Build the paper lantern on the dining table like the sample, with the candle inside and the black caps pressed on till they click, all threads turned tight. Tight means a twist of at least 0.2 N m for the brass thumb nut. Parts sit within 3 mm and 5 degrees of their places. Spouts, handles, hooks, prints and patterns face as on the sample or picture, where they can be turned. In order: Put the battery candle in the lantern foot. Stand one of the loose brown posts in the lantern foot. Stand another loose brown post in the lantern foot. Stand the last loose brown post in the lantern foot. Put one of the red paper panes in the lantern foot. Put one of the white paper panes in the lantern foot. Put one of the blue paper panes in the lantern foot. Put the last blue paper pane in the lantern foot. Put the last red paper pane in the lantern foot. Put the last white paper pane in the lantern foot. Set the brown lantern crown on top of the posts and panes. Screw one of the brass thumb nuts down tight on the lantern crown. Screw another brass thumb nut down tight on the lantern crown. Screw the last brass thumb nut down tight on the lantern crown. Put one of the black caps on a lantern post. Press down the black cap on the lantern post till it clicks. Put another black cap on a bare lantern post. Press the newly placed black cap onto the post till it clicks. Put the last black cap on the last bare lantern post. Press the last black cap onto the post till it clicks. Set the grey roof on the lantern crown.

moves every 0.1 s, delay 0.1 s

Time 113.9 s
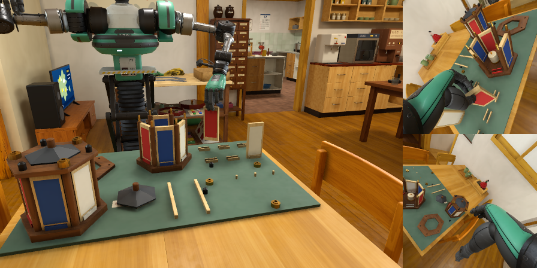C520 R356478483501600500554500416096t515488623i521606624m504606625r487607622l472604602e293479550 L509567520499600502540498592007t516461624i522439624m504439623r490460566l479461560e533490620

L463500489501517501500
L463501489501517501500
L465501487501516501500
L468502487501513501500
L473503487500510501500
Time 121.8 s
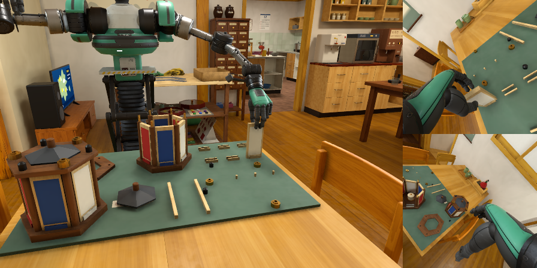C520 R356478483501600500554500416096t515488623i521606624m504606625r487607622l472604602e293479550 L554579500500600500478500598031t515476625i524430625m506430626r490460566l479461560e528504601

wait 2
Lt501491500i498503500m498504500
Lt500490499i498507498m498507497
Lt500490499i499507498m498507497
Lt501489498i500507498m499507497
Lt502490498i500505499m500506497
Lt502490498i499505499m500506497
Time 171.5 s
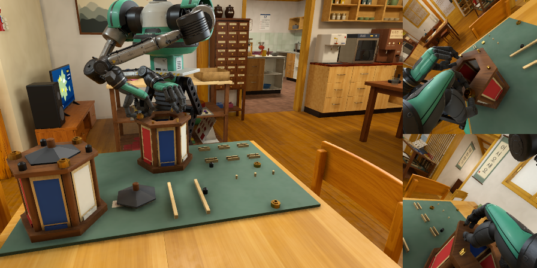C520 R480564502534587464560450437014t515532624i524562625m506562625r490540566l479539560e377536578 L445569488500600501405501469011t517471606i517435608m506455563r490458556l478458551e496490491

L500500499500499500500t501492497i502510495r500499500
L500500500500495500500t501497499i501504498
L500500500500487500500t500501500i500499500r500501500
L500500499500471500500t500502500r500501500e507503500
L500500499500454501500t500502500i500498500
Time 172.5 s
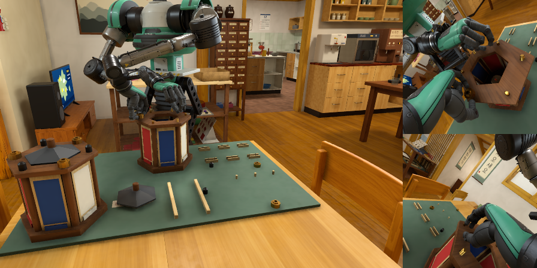C520 R480564502534587464560450437014t515532624i524562625m506562625r490540566l479539560e377536578 L445569488501600500477500403020t517477607i517429608m506455564r490458557l478459552e508494491

L501500498500443501500t500499500i500501500m500500506l500500503
Rt499484502 L501500498500443501500m500500504r500500504l500500503
Rt499484501 L501500499500444501500l500500502e547493516
L501500499500446501500m500500501r500500502l501501503
L501500499499447501500m500500501l501501502
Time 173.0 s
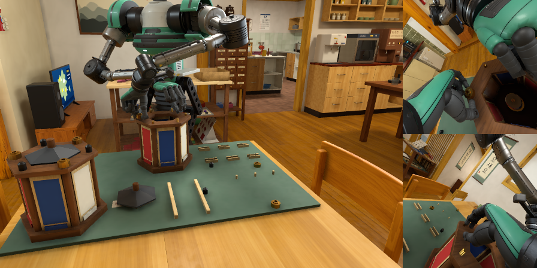C520 R480564502534587464560450437014t515532625i524562625m506562625r490540566l479539560e377536578 L445569487501600501572499431019t517477607i517429608m506457573r490459565l478460558e532493497

L502500500499453501500
L501499500499460501500
L500500501500464501500
L499499500500472501500
L500499500500486501500
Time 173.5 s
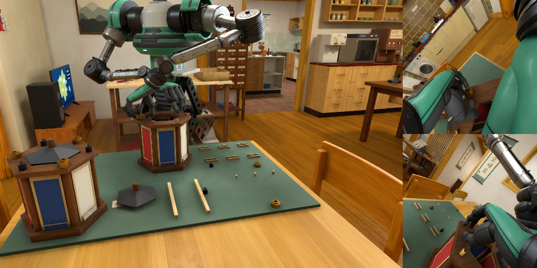C520 R480564502534587464560450437015t515532624i524562625m506562625r490540566l479539560e377536578 L445569487501600501600499505019t517477607i517429608m506457574r490460566l479461560e545489503

hold
hold
hold
L500501500500503500500t500495500i500505500
L500500499500507500500
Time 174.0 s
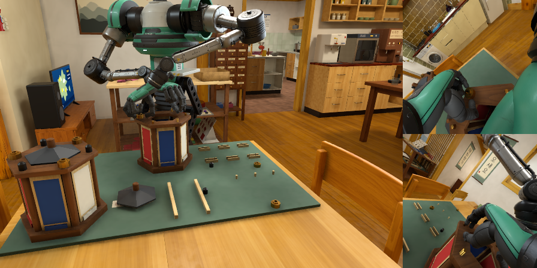C520 R480564502534587464560450437015t515532624i524562625m506562625r490540566l479539560e377536578 L445569487500600501599500517018t517476607i517429608m506457574r490460566l479461560e546489504

L499500499500511500500i501505500
L499500499500514500500i500500499
L500501499501523500500t500503499i500501499
L500500499501533499500t500499498i501505498m500500499r500500499l500500499
L499500499500540500500t501495497i502509497m500500497r500500497l500500497
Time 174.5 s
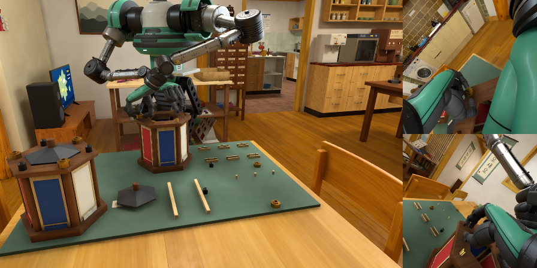C520 R480564502534587464560450437015t515532624i524562625m506562625r490540566l479539560e377536578 L445569487500600501599500487014t517473606i517433607m506457574r490460566l479461560e544489503

Rt499485503 L498500500500547501500t501491497i502511496l501500497
L499500501501553500500m500500497r500500497
L500500501501556500500t501491498i502511496m500500497r499500497l501499498
L500500501500556500500m500500497l500500498e453504484
L500500502500556500500t501493498m500500497r500500497l500500498
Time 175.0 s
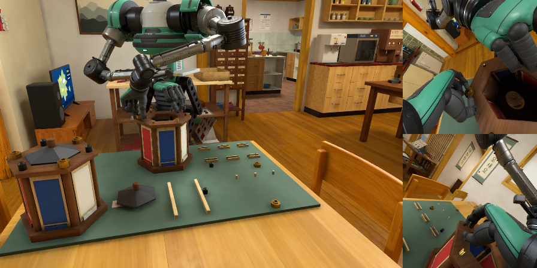C520 R480564502534587464560450437014t516532624i524562625m506562625r490540566l479539560e377536578 L444569487500600501551501414010t517471606i518435608m506456570r490460562l479460556e528495496

L501501501500556500500i501509496m500500497l500500498
L502501501500556500500t501494498i501508496m500500497r500499497l500499498e455499493
Rt498484502 L502501501500556499500i501509496m500500497l500499498
L502501500500556499500t500492497i501510495m500500497r500499498l500499498
L502501500500556499500t500496498i501507497m500499498r500499498e472492499
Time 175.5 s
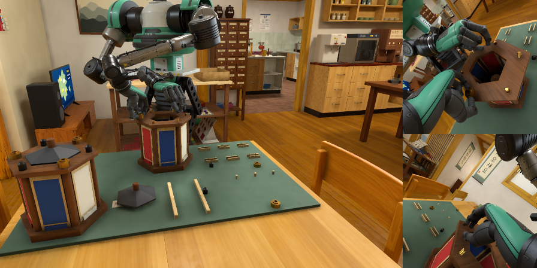C520 R480564502534587464560450437014t516533624i524562625m506562625r490540566l479539560e377536578 L445569488500600500452500412010t518471606i518435608m506456565r490459558l479460553e505494491

L502501499500556500500t500495498i501508496m500499498l500499499
Rt498483502 L502501499500551500500t501494498i502509496m500499499r499499499l500499499
L501500499500531500500t501493497i502510495r499499499
Lt501491496i502511494
Li502512494r500499499
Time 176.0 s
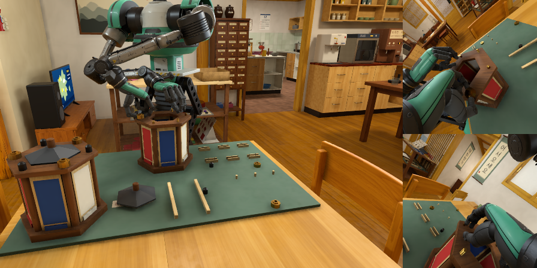C520 R480564502534587464560450437014t515533624i524562625m506562625r490540566l479539560e377536578 L445569488500600500404500472010t517471606i518435608m506455563r490458556l478458551e496491491

hold
Rt498483501 L500500498500497500500t501494497i502509496
L501500498501491500500t500498499i500503499
L501500498501481500500t500501500i500499500r500501500
L501501498500464500500t500502500e508505500
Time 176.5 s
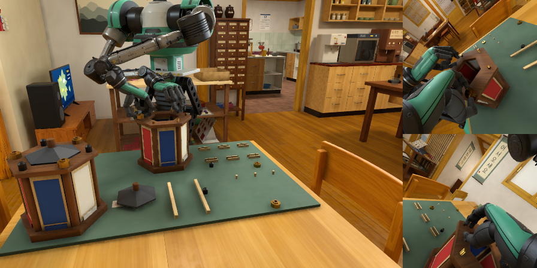C520 R480564502534587464560450437015t515532623i524562625m506562625r490540566l479539560e377536578 L445569488500600501406500465011t517471606i517435608m506455563r490457556l478458551e496491491

L500501498500450500500t501503500i500498500
Rt498484503 L499500498500443501500t501503500i500497500
L499500498500442501500t500505500i499495499m500501502r500500502l500501501e531507502
L500500499501442501500t499503500m500501506r500501506l500501504
L500499499501442501500t500502500i500498499r500501505l500501503e543501505
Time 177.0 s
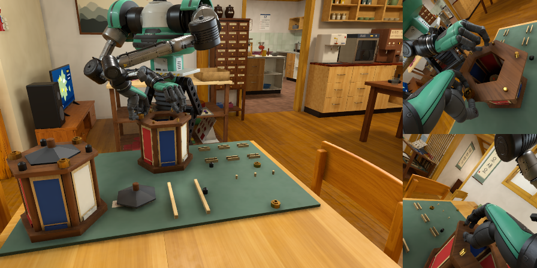C520 R480564502534587464560450437015t515531624i524562625m506562625r490540566l479539560e377536578 L445569487501600500470500405018t517476606i517430608m506456564r490458557l478459551e505495491

L500500498500442501500m500500506l501501505
Rt498485503 L500499498500442501500m500500506r500500502e550496511
L501499498500442501500m500500505r500500502l500500503
L501499498500442501500r500500502l500500502
L501499499500444502500r500500502e543490518
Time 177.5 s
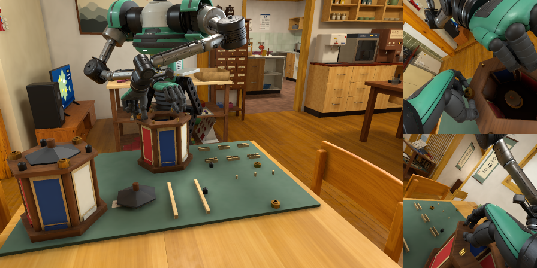C520 R480564502534587464560450437015t515532624i524562625m506562625r490540566l479539560e377536578 L445569487501600500567499426019t517477606i517429607m506456573r490459563l478460557e528494496

L501500499500446502500r500500502
L500499499500452502500r500500502l501500501
L500499500500459502500
Rt498484502 L500499500500464501500r500501501l500501501
L500499500500475501500l500501501e509504507
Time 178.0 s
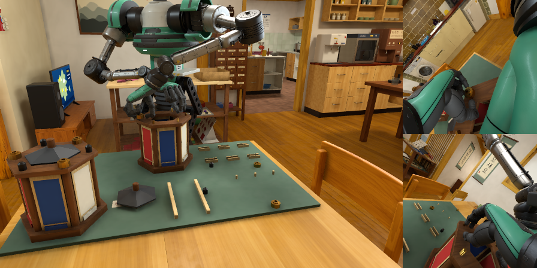C520 R480564502534587464560450437014t515532625i524562625m506562625r490540566l479539560e377536578 L446569487500600500600500502019t517477606i517429607m506456574r490459565l479460559e545490503

hold
hold
Rt498484501
hold
hold
Rt498484502 L500500499501501500500t500496500i500504500
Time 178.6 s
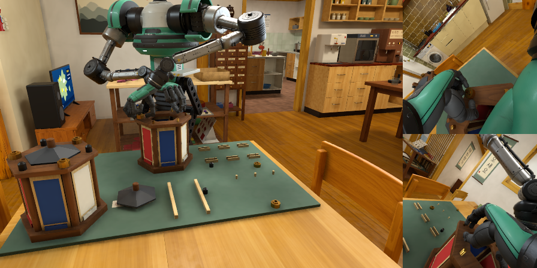C520 R480564502534587464560450437015t515532623i524562625m506562625r490540566l479539560e377536578 L446569487499600500598500518019t517477606i517429607m506456574r490460566l479461560e547491505

L500500499501503500500i501509501
L499500499500508500500t500496500i500504500
L499500499500513500500i500502500
Rt499485503 L500501499501523499500t500501500
L500501499501532499500t500499499i501505498m500500499r500500499l500500499
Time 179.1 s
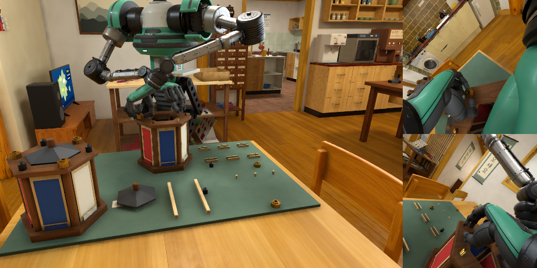C520 R480564502534587464560450437015t515532623i524562625m506562625r490540566l479539560e377536578 L445569487500600501600500503013t517473606i517434608m506456574r490460566l479461560e546490504

L499500500500538500500t500496498i501509497m500500497r500500497l501500497
L500500501500545501500t500492497i502512495
L500500500501552500500m500500497r500500497l501499497
L500500500501556500500t501491497i502512495m500500497r500500497l501499497e457508482
Rt497485502 L500500501500556500500t501493498i502511496m500500497
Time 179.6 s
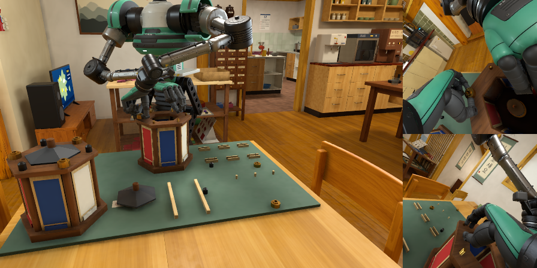C520 R480564502534587464560450437014t516532624i524562625m506562625r490540566l479539560e377536578 L445569487501600501572500430010t517471605i518436608m506456570r490460562l479461556e535494498

L500500501500556500500t501492497i502512495m500500497r500500497l500500498
L501501501500556500500t500496498i502509496m500500497r500499497l500500498e452500489
L501501501500556500500t500497499i502508497m500500497l500500498
L501501500500556499500t500496498i502509496m500500497r500499498l500499498
L502501500500556499500t500497498i501508496r500499498
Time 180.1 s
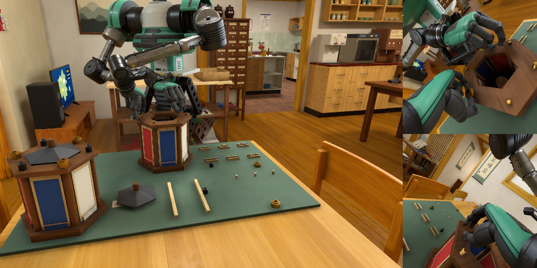C520 R480564502534587464560450437014t516533624i524562625m506562625r490540566l479539560e377536578 L445569487500600500477500403010t518471606i518436608m506456565r490459558l479460553e511495492

L502501500500556499500t500496498i501509496m500499498l500499499e472493499
L502501499500556500500t500495497i502510495r499499499l500499499
Rt497484503 L501501499500552500500t500496498i502509496r499499499
L501500499500533500500t500495497i502510495
Lt500494497i502511494r500499499
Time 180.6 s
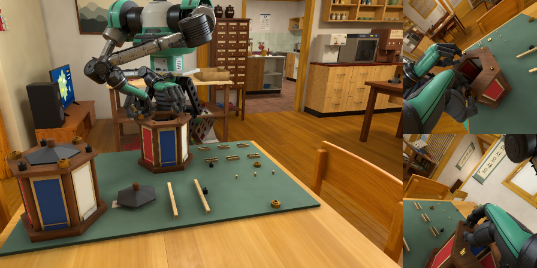C520 R480564503534587464560450437014t515533624i524562625m506562625r490540566l479539560e377536578 L446569488500600500407500464011t518471606i518436608m506455563r490458556l478459551e497493491

L500501498500502500500t500492497i502512494
Li502513494
Rt498483502
L499500499500498500500t500494497i501510495
L500500498500493501500t500498499i501503499e501498499
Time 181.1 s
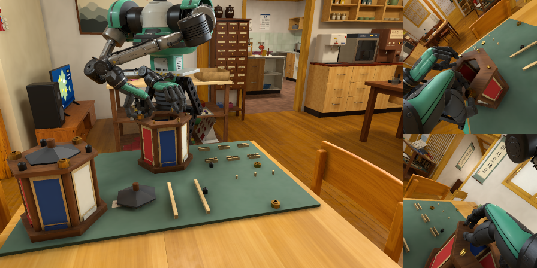C520 R480564503534587464560450437014t515533625i524562625m506562625r490540566l479539560e377536578 L446569488501600500405501468010t517471606i517436608m506455563r490457556l478458551e496492491

Rt499483501 L500500498501485501500t500501500i500499500
L500500497501468501500t500502500
L500500498500453501500t501503500i500498500e515507501
L500501498500445501500t500503500i500498499
L499500499500443501500t500505501i499495499m500500502r500501501l500501501
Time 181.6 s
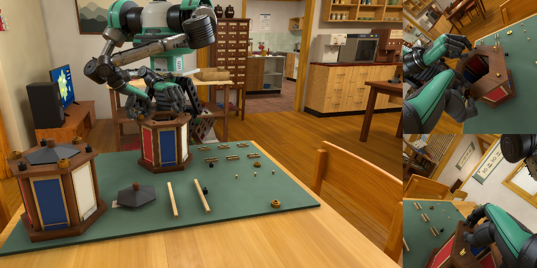C520 R480564502534587464560450437015t515532624i524562625m506562625r490540566l479539560e377536578 L445569487500600500434500425014t517473606i517433609m506455563r490457556l478458551e500494491

L500501499501443500500t500503500m500501506r500503503l501502503e535504503
L500500498501443500500r500502506l501502505
L500500498500443501500i500500499m500500506
Rt498484503 L501500499500443501500i500501500m500500506r500500503e550498511
L501499499500444501500r500500502l500500502
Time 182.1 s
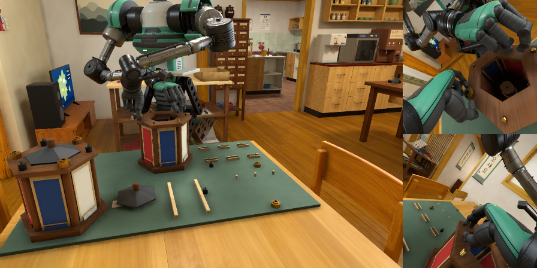C520 R480564502534587464560450437015t515532623i524562625m506562625r490540566l479539560e377536578 L445569486501600500532500405019t517477606i517429607m506456570r490460562l479461556e518496493

L501500499500444501500r500500502
L502500499499445501500r500500502l500500502e543489518
Rt498484502 L502500499499447501500r500500502
Rt498485502 L501500500500453501500r500500502l500500502
L500500501500460501500r500500502
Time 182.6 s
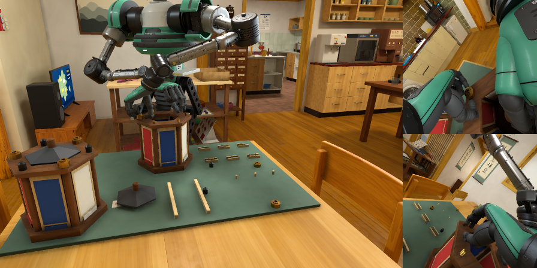C520 R480564502534587464560450437015t515532624i524562625m506562625r490540566l479539560e377536578 L446569486501600500597499475019t517477606i517429608m506456574r490460564l478461558e541492501

L500499501500464501500
L500499501500474501500e510504508
L500500500500488501500l501500500
hold
L500500499
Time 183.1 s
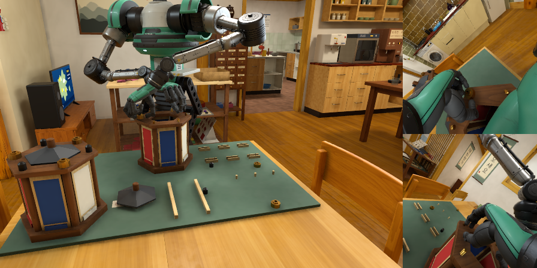C520 R480564502534587464560450437015t515532624i524562625m506562625r490540566l479539560e377536578 L446569487500600501598500519019t517477606i517429608m506456574r490460566l479461560e547491505

Lt500499500i500501500
Rt499485502 L500500500500503500500t500495500i500505500
L500500499500506500500
L499500499500510500500i500505500
L499500499500513500500i501505500
L500501499500520500500t500500499i501503498
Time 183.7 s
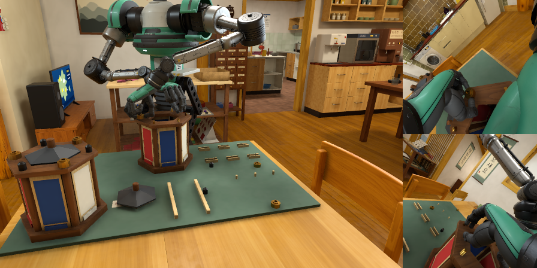C520 R480564502534587464560450437015t515532624i524562625m506562625r490540566l479539560e377536578 L445569487500600501599500511013t517473606i517434608m506456574r490460566l479461559e547491505

L500501499500530500500t500496498i501506497m500500498r500500498l500500498
L500501500500537500500t500492497i501509495m500500497r500500497
L500500500500545500500t501492497i502510496m500500497l501500497
L499500500500552500500m500500497r500500497
Rt498484503 L499500501501556500500m500500497r500500497l501499498e458507482
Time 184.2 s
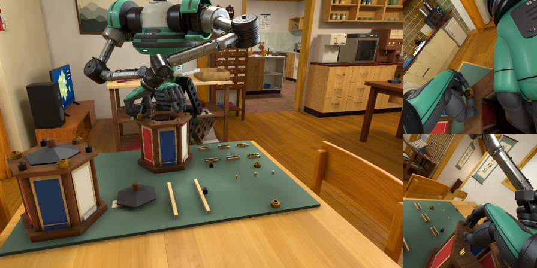C520 R480564502534587464560450437014t516532624i524562625m506562625r490540566l479539560e377536578 L445569486500600500590500456011t517472606i517435607m506456571r490460563l479461557e539494501

L500500501501556500500m500500497r500500497l500500498
L500500501500556500500t500493497i501510495m500500497r500500497l500500498
L500500501500556500500t500496498i501507496m500500497l500500498e453501489
L501500501500556499500t500495498i501508496m500500497r500499497l500499498
Rt498484502 L501500501499556499500t500494498i502509496m500500497l500499498
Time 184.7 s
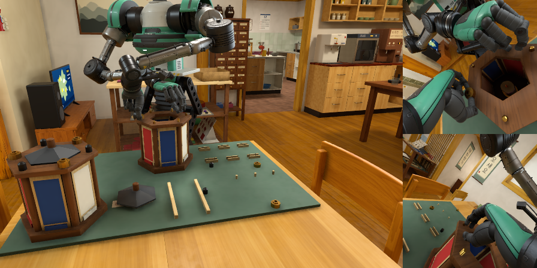C520 R480564502534587464560450437014t515532625i524562625m506562625r490540566l479539560e377536578 L445569487499600501510501400011t518472606i517435608m506456566r490460559l479460554e516497493

L501500501499556500500t500493497i502510495m500499498l500499498e464495496
L502500500500556500500m500499498r499499499
L502500500500556499500t500490496i502513495l500499499
L501500500500555499500t501490496r500499499e481483498
Rt497483502 L500500499500537500500
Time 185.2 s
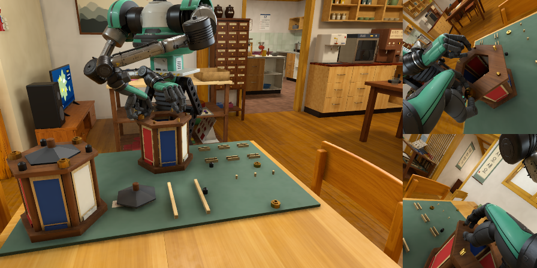C520 R480564502534587464560450437014t515533625i524562625m506562625r490540566l479539560e377536578 L445569487500600501420500441011t517472606i517435608m506455563r490459557l478459551e499495491

L500500499500515500500e493488498
Rt498483501 L500500499500503500500r499498499
hold
Lt500491496i502511495r500499500
L500500498500493501500t500496499i501505498r500501500
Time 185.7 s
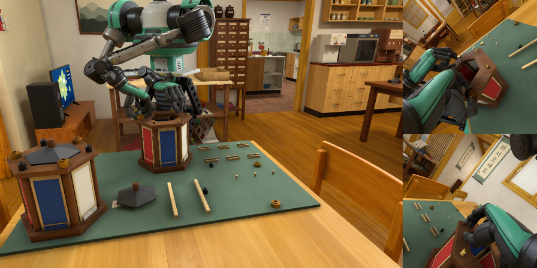C520 R480564502534587464560450437015t515532624i524562625m506562625r490540566l479539560e377536578 L446569488500600501404501471011t518472606i517435608m506455563r490457556l478458551e496489490

L500500498500484501500t500501500i500499500r501501500
L500500498500469501500
Rt498484503 L500500498500454500500t501502500i500498500
L500500499500445500500t500503500i499498500e521508501
L500500499500443501500t499505500i499495500m500500501r500500501
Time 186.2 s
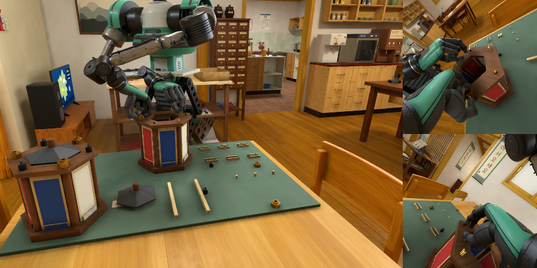C520 R480564502534587464560450437015t515532623i524562625m506562625r490540566l479539560e377536578 L446569487500600500425500434013t517473606i517434609m506455563r491458556l478458551e499492490

L500500498500443501500t500503500i500496499m500501505r500502503l500501501e535503502
L500501498501444501500m500502507r499502506l500502505
L500500499501444501500m500502508l500501504
L501500499500443501500m500500506l500501503e549497510
Rt498485502 L501500499499443501500m500499504r500500502l501502503
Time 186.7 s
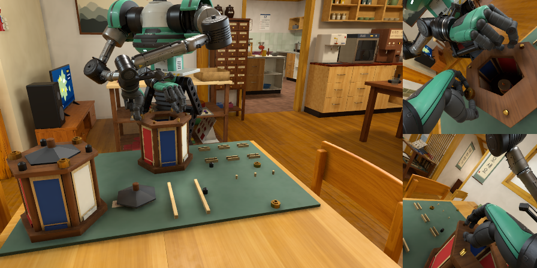C520 R480564502534587464560450437015t515532624i524562625m506562625r490540566l479539560e377536578 L445569486501600500519500402019t517477607i517429608m506457570r490460561l478460555e517495492

L501500499500444501500i500501500r500500502l501501503
L501500499500446501500r500500502
L501500499499449501500m500500501r500500502l500500502e535488516
L501500500499454501500r500500502
L501499501500459501500l500500501
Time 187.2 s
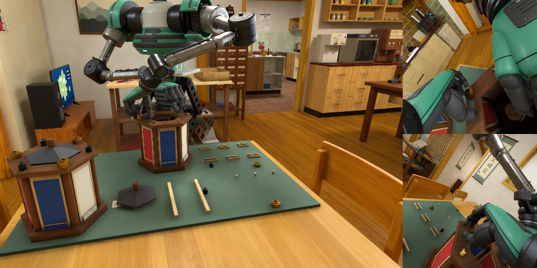C520 R480564502534587464560450437015t515532624i524562625m506562625r490540566l479539560e377536578 L446569486502600500593499463019t517477607i517430608m506456574r490460564l479461558e540491500

Rt499485503 L501500501500463501500
L500499501500470501500e510503508
L499500500500483501500
L500500499
Rt499484502
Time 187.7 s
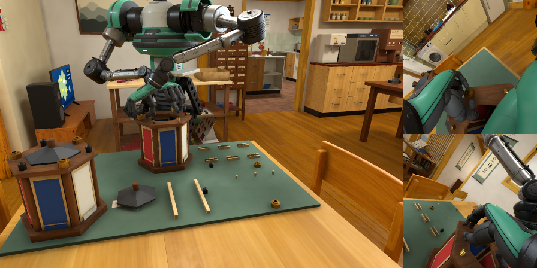C520 R480564502534587464560450437014t515532625i524562625m506562625r490540566l479539560e377536578 L446569487500600501598500520019t517477607i517430608m506456574r490460566l478461559e547489505

hold
hold
L500500499500502500500t500498500i500502500
L500500499500504500500t500495500i500505500
Rt499484501 L500500499500508500500
L500500499501513500500i500505500
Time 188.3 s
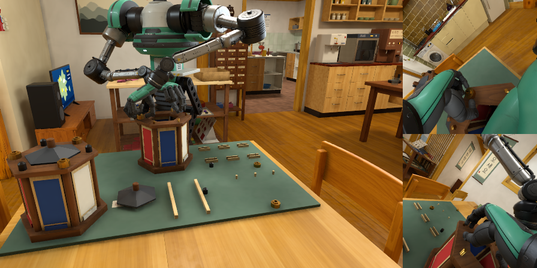C520 R480564502534587464560450437014t515532625i524562625m506562625r490540566l479539560e377536578 L446569487500600501598500518016t517475607i517432608m506456574r490460566l478461559e547489504

L500501500501522500500t500498500i500500499
Rt498484502 L500501500500531500500t500499500i500499500
L499500499500536500500t500499499i501505498m500500499
L499500500500544500500t500496497i501509497m500500497r500500497l501499498
L499500500501551500500t500492496i502512495
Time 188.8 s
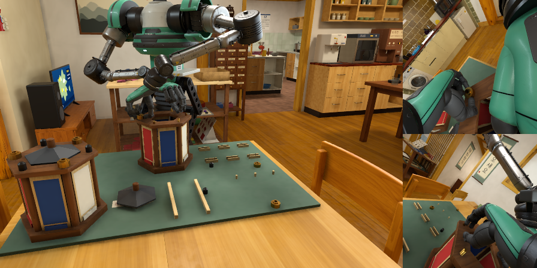C520 R480564502534587464560450437015t515532623i524562625m506562625r490540566l479539560e377536578 L446569486501600500597500474012t517471607i517433608m506456574r490460566l478461559e542490501

L499500501501555500500t500495498i501508497m500500497r500500497l501499497
L499499501500556500500t501497499i501506498m500500497r500500497e454506483
Rt498485503 L500499501500557500500t501498499i501504498m500500497l501500498
L500500501500557500500t501496498i501505497m500500497r500500497l500500498e451501488
L501500501500556500500t500498499i501504498m500500497l500500498
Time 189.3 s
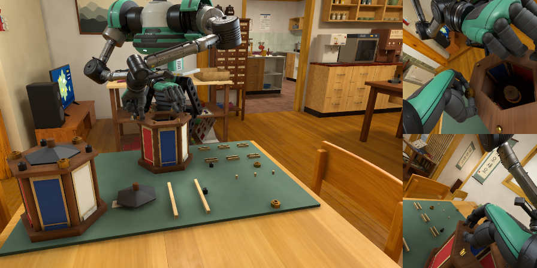C520 R480564502534587464560450437015t515532623i524562625m506562625r490540566l479539560e377536578 L445569486500600500532500405011t518471606i517435608m506456569r490460561l479460556e521495493

L501500501500556499500m500500497r500499497l500500498
L501500501500556499500t500497498i501506497m500500497r500499497l500499498e462495497
L501499501500556499500t500498499i501504498m500500497l500499498
L502499500500556499500i501505498m500499498r500499498l500499498
L502500500500553500500e485491499
